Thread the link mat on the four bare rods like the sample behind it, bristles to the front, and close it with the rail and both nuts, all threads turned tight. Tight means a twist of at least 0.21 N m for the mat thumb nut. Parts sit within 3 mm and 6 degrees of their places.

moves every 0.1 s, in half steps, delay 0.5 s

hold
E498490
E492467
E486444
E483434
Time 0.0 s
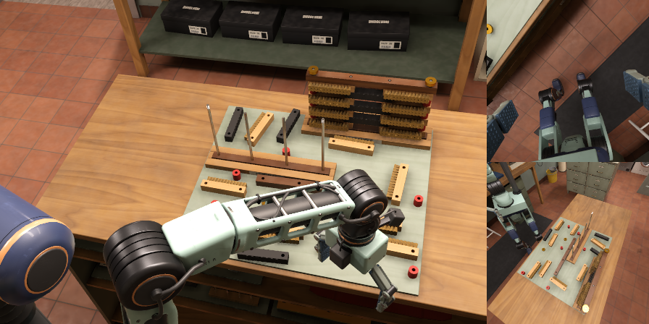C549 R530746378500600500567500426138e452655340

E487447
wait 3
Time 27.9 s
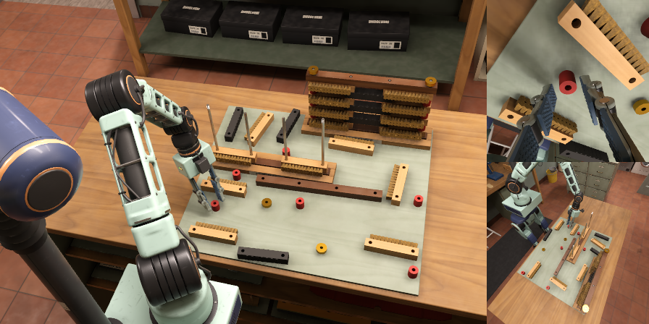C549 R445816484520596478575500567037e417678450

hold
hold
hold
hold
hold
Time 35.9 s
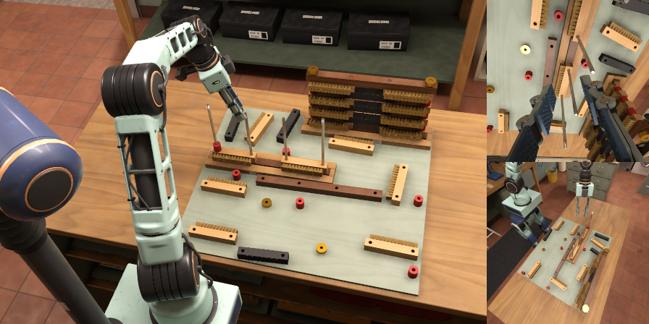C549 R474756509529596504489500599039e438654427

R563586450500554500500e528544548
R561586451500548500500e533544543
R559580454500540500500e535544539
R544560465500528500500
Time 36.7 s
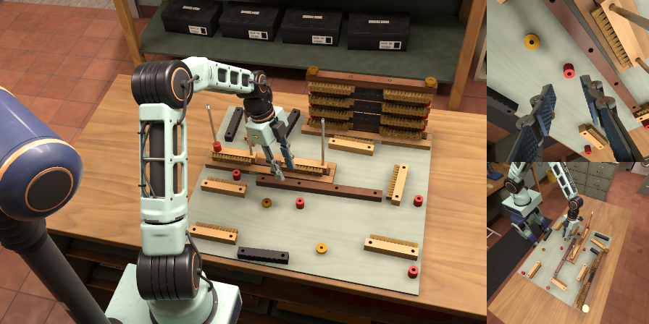C549 R501794486521596480567500574039e447671447

hold
R500504500
R500520500
R501540501
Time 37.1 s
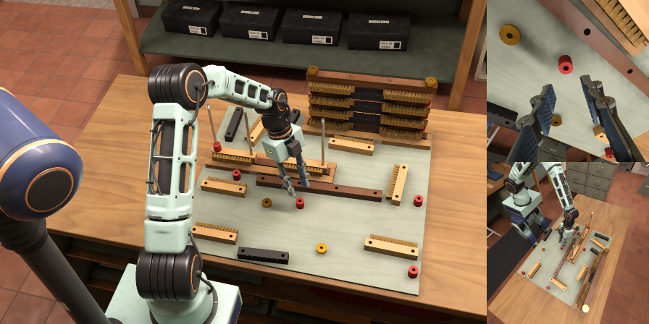C549 R507801482519596478575500566039e450674449

R501558501
R501564501
R500550500
R500530500
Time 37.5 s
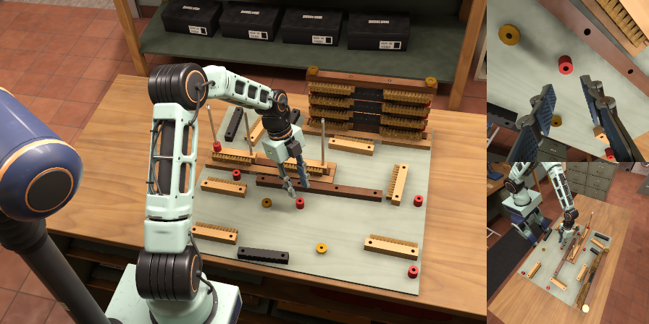C549 R507804482519596478575500566039e450675450

R500512500
hold
hold
hold
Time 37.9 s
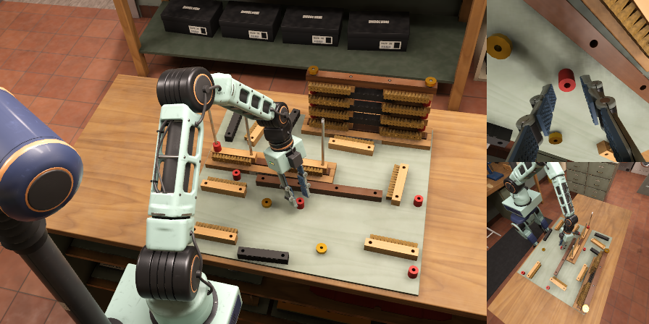C549 R507815482519596478575500566039e452682455

hold
R500500500500500500461
hold
hold
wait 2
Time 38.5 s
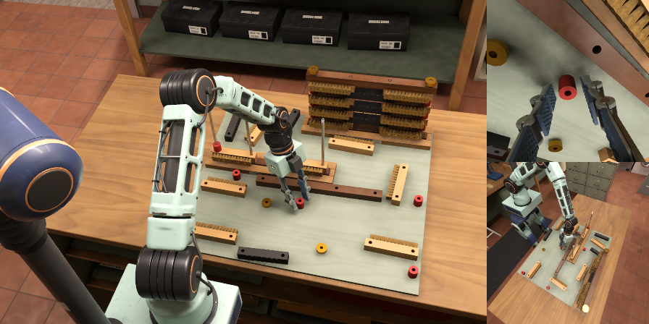C549 R507817482519596478575500566039e453683456

hold
R500498500
R500480500
R500458500500494500500
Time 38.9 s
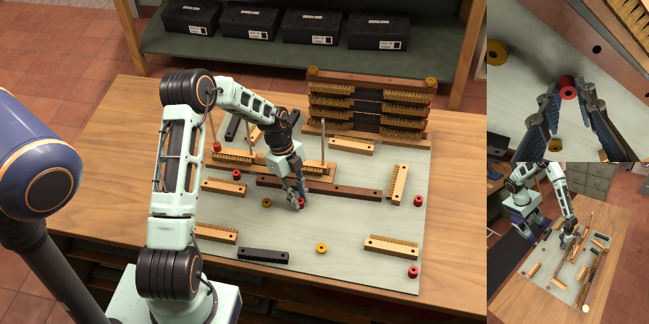C549 R507817482519596478575500566022e453683456

R503424509500472500500
R508400517500446500500
R512398527499430501500
R518404536499424501500e501442443
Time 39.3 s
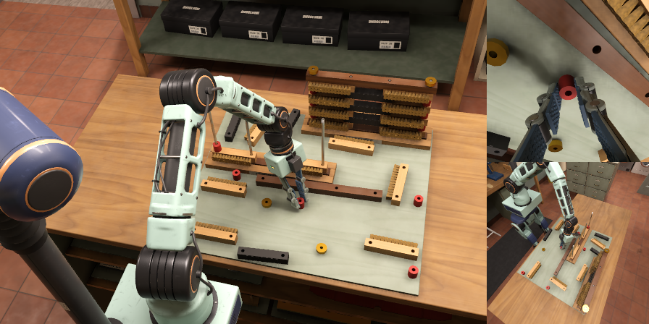C549 R507816482519596478575500566022e452682455

R522410546500422500500e509452446
R525412551500422500500
R526408556500432500500
R529398561500446500500
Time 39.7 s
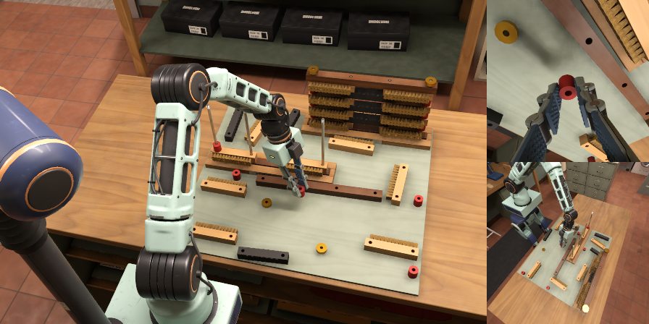C549 R508799485525596485553499585022e451668444

R529398561500472500500
R527404560500490500500
R519428546
R512456527
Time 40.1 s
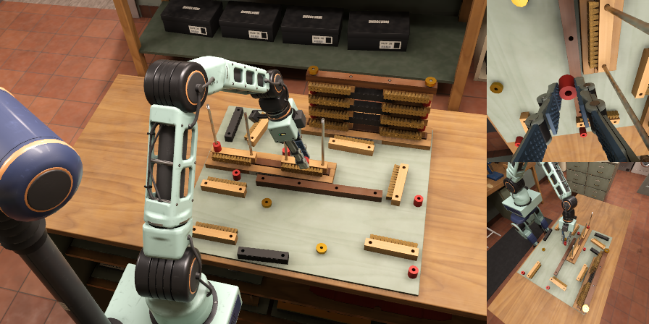C549 R513779495529596500498500600022e455659433

R507480513
R503494506
hold
hold
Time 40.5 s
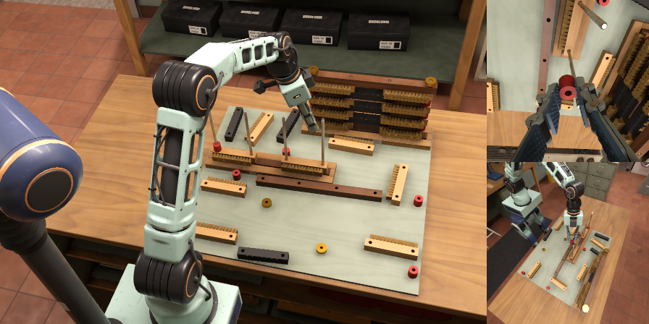C549 R519757507528596506479500598022e459659432

R511500494501500499500
R523502492
R526502492
R521506496
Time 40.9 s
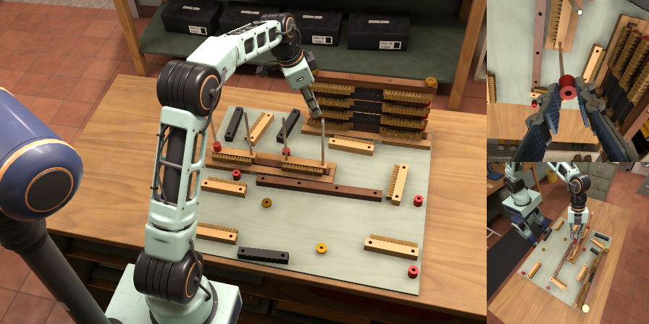C549 R520753510528596506480500598022e459660432

R510510499
R503516500
R500520500
R500520500
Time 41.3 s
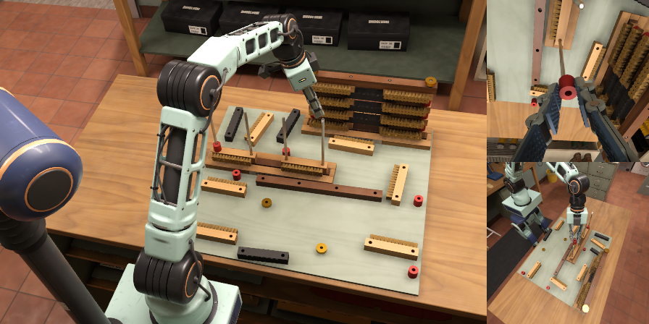C549 R523753509529596506480500598022e461660432

R500520500
R500518500
R500512500
hold
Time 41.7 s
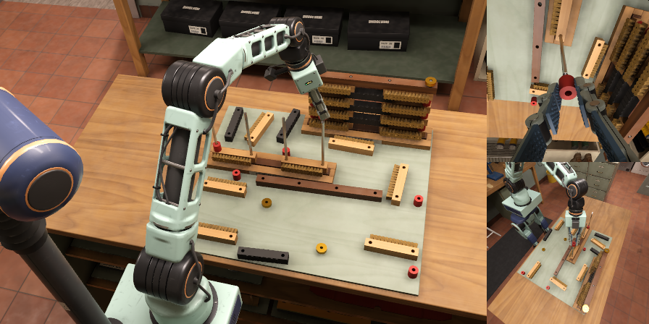C549 R526756508529596506480500598022e462661433

hold
R499500501
R497498500
R499496501
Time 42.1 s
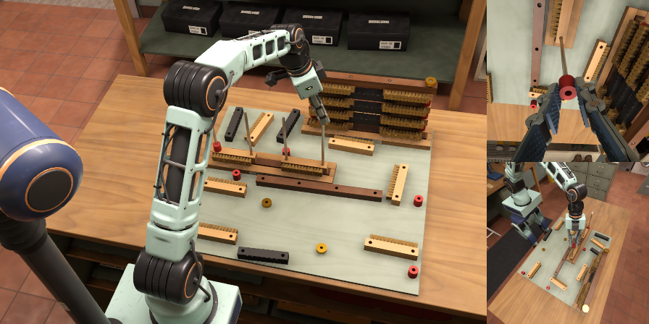C549 R526759508529595507480500598021e462662434

R500496500
R500502500
R500508500
hold
hold
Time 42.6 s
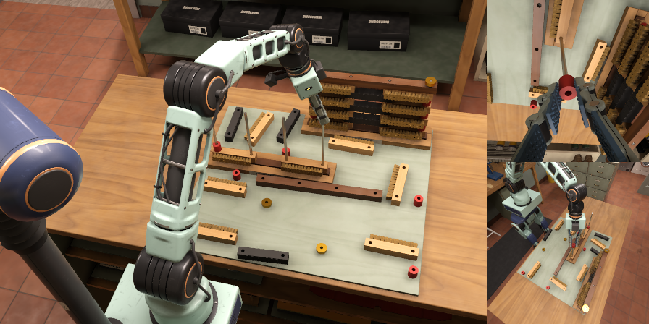C549 R525759508529596506480500598021e462662433

R501500499
R501498499
R501496499
hold
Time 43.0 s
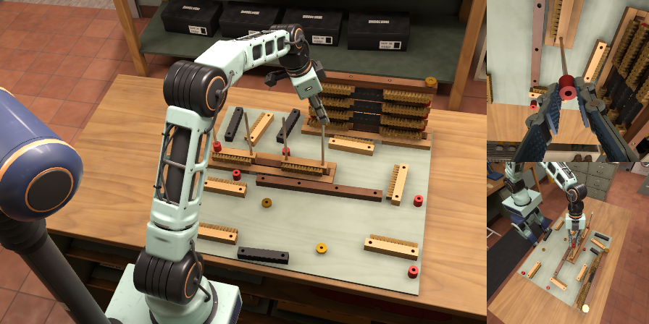C549 R525759508529595507480499598021e462662433

R501504501
R501508501
R500506500
hold
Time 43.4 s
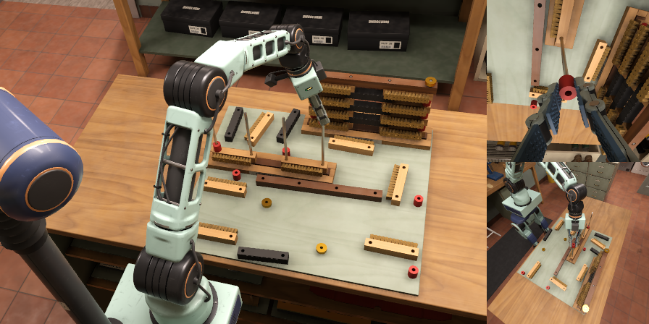C549 R526759508529596506480500598021e462661433

hold
hold
R500514500
R500534500
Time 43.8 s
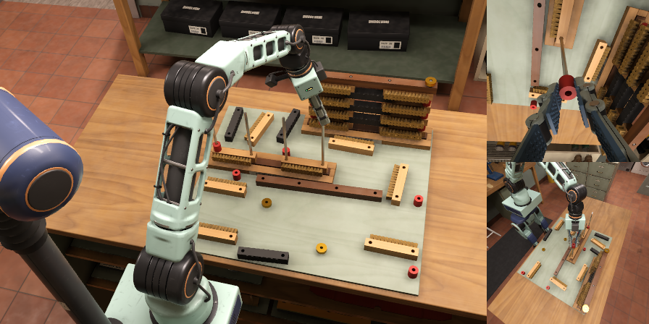C549 R526760508529596506480500598021e462662433

R500562500
R500584500e502526531
R501596501
R500600500
R500600500
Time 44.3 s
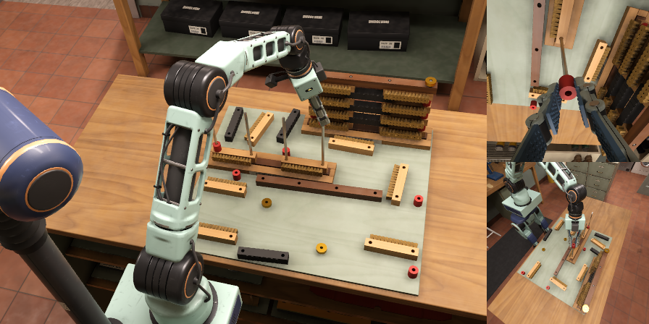C549 R526763508529596506480500598021e462663434

R500598500
R500580500
R501562499
R500538500
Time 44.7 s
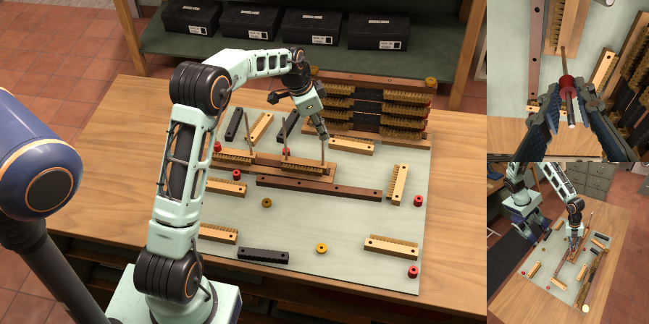C549 R526781508529596506480500598021e464670442

R500522500500500500513
R500510500
hold
hold
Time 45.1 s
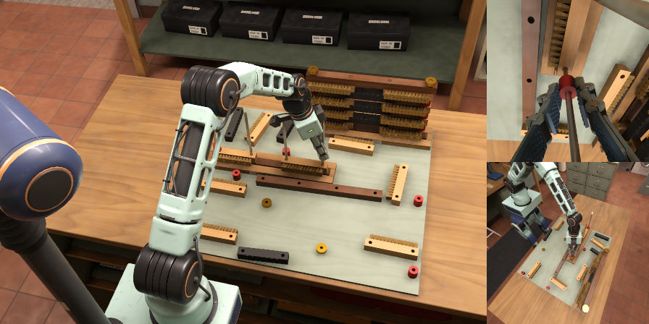C549 R526800508529596506480500598021e467678448

hold
hold
R500480500
R500456500
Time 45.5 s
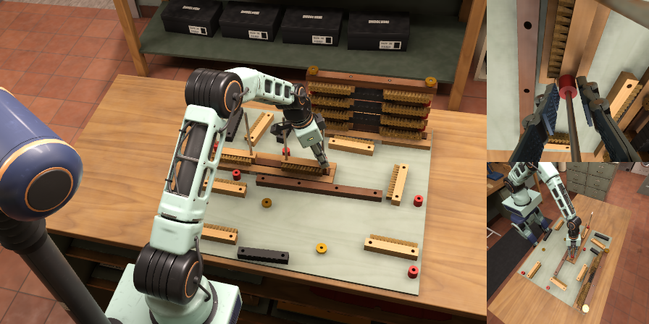C549 R526804508529596506480500598034e467680449

R500420500
R500392500
R500376500e481448457
R499376499
R497374497
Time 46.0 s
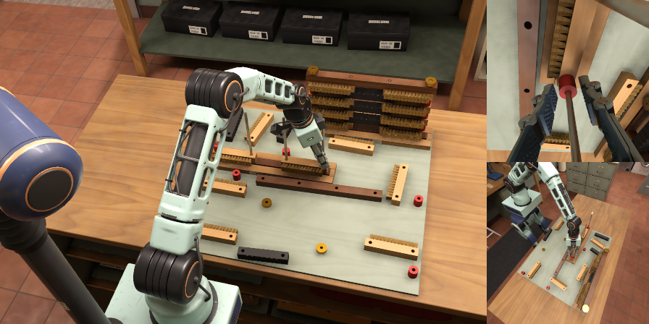C549 R526801508529596506480500598034e467677447

R493380487
R478398463
R460424436
R445470412499506504500
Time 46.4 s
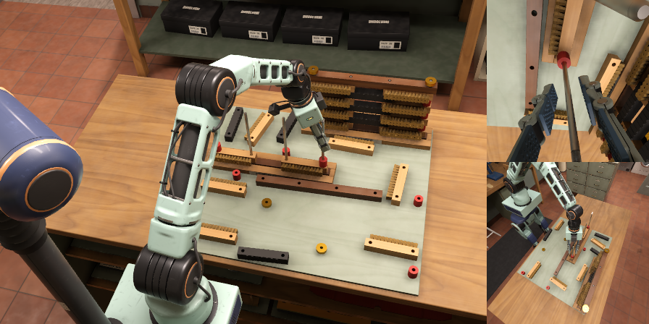C549 R526778508529595507480499598034e463666438

R441516402497510508503
R441550402497514511500
R442566406496516513500
R445578412497518514500
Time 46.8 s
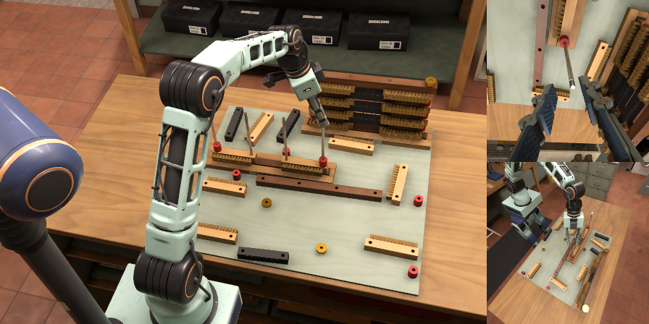C549 R522754503529595507479499598034e457655425

R447582417498520516500
R447584417497520517500
R447584417497520517500
R449584419498520516500
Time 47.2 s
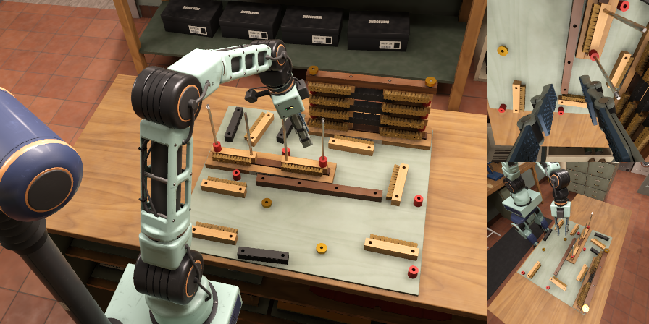C549 R509758482524597504487499599037e452648412

R449584419500520514500
R450578423501516513500
R453574426501514513500
R464558443500510508500
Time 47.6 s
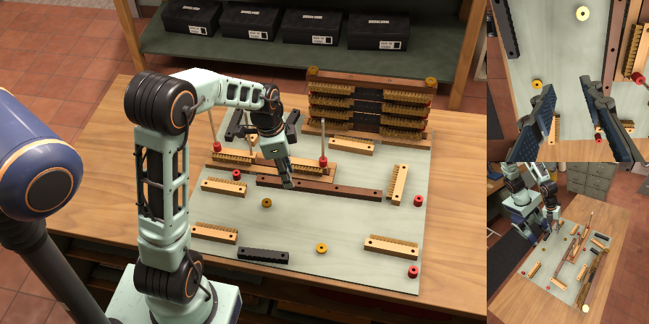C549 R496778462512599500504500600037e453647410

R476538461500506506500
R489516483
R497504494
hold
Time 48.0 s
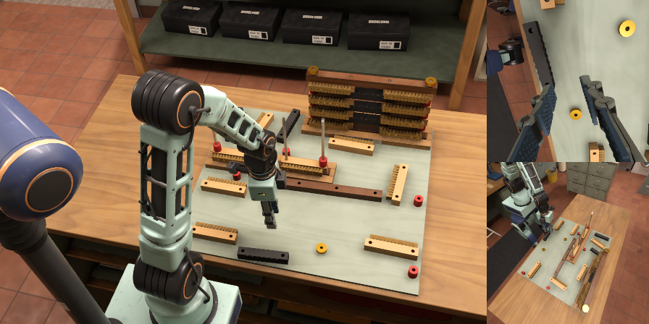C549 R486794447503600500515500599037e457648412

hold
R500520500
R499542501500498500500
R499558501
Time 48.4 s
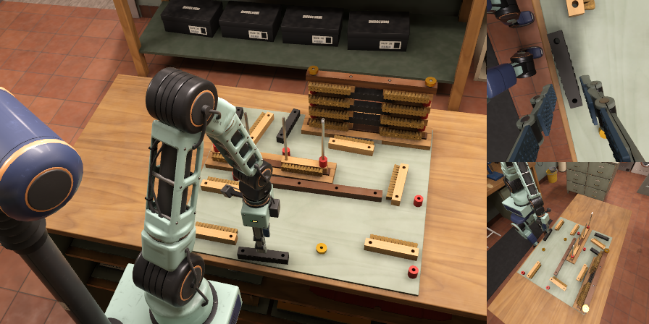C549 R482801440500600500519500598037e460650413

R500564500
R500550500
R500530500
hold
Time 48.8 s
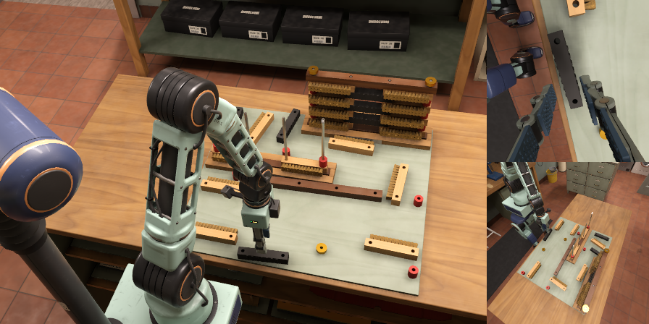C549 R481804439500600500519500598037e463652417

R500502500
hold
R500500500
R500500500500498500463
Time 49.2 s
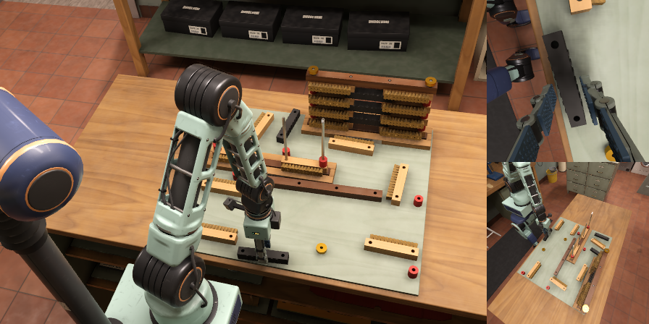C549 R481815440500600500518500598037e470660426

hold
hold
hold
hold
hold
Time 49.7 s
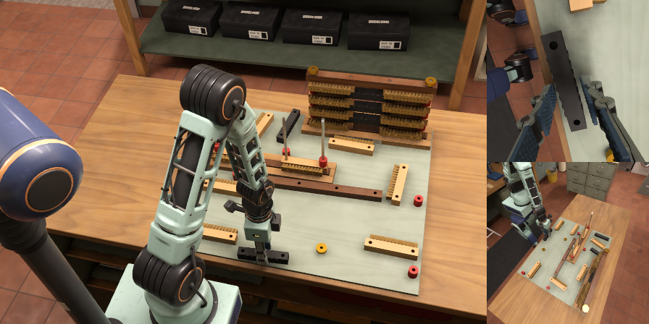C549 R481816440500600500518500598037e470660426

R500498500
R500484503
R500466511500502500500
R498446535e445468478
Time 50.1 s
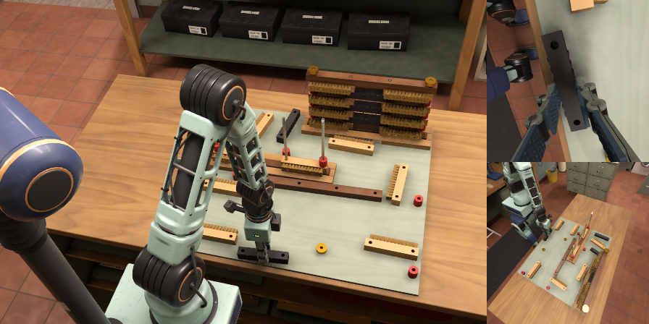C549 R481816440500600500518500598023e470660426

R501430564e434466478
R500426583500502500500
R502428591
R502430593500502500500
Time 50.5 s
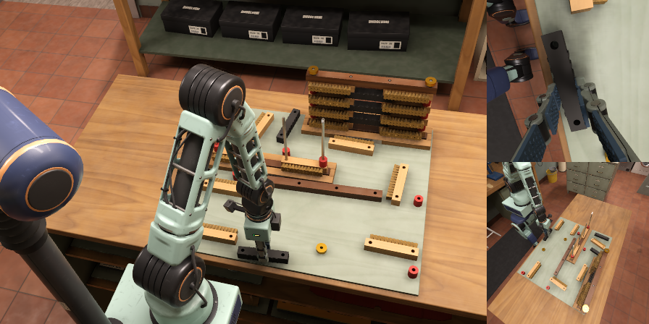C549 R481814440500600500518500598023e468657424

R502430596500502500500
R500434595
R500432595501502499500
R500432595
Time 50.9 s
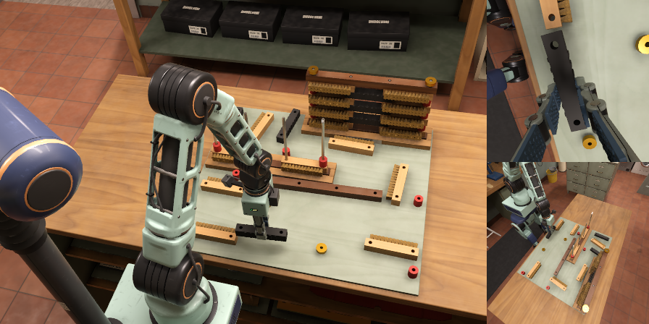C549 R482799455500600500519500598023e456652420

R500432595500502500500
R502432596501502501500
R502434593503502500500
R502434591501502499500
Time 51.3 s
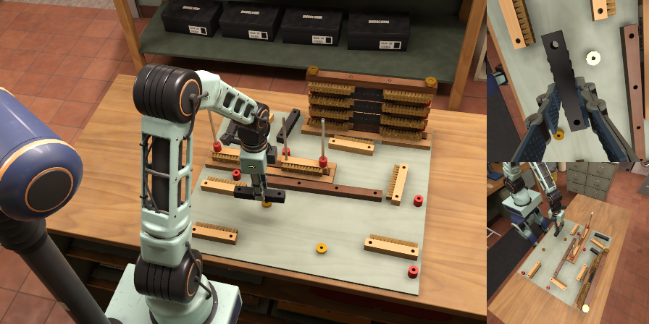C549 R482784475500600499520501598023e452652421

R500440583
R499456565e495522532
R499470540503502500500
R500486517
